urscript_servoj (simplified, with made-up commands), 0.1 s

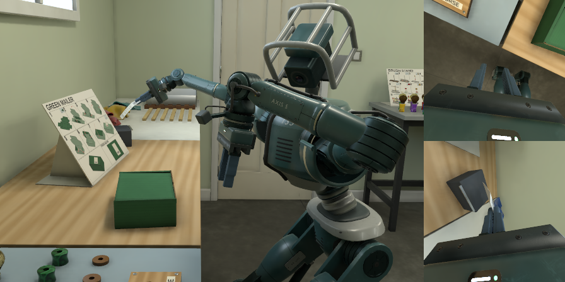R joints 127 82 -113 43 119 -55 -139, 486 -766 195, 85 -11 -51, 52 7 85, 0. L joints 138 68 -107 124 111 -97 55, 356 279 172, 18 0 -98, 0 -100 0, 36. Torso joints 270. Base. Camera 596 1175 481, -22 -95 -23, -98 22 2
right: servoj([2.2246, 1.4341, -1.9711, 0.7438, 2.0692, -0.9530, -2.4322])
right: rq_move(254)
left: servoj([2.4032, 1.1938, -1.8743, 2.1597, 1.9380, -1.6973, 0.9529])
left: rq_move(172)
set_torso([0.270])
set_base([0.000, 0.000, 0.0000])

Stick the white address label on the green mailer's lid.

right: servoj([2.3027, 1.5409, -1.9486, 1.0366, 1.8262, -0.9305, -2.1778])
right: rq_move(255)
set_base([0.000, 0.000, 0.0002])
